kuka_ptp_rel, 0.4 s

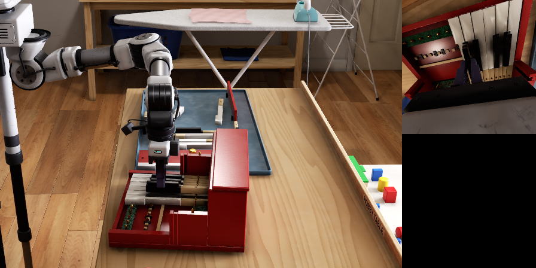R joints 4 102 93 86 78 87 -84, 630 -420 85, 1 -1 -100, 10 100 -1, 10. Torso joints 602. Base. Camera 654 -1842 843, 5 91 -40, 100 -5 1

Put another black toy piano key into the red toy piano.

PTP_REL {A1 0.01, A2 -0.71, A3 0.72, A4 0.15, A5 0.66, A6 -0.80, A7 -0.05}
GRIP(6.5)
